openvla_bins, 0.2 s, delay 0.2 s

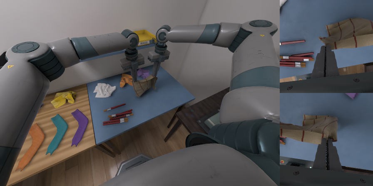R 107 -138 682, -7 66 75, 90 -28 33, 3. L -34 -90 639, 6 61 79, 91 -36 22, 1. Base. Head -23 49. Camera 651, 0 -65 -76

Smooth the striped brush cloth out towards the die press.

124 115 127 129 126 129 0 125 115 126 128 128 128 0 128 128 128 128 128
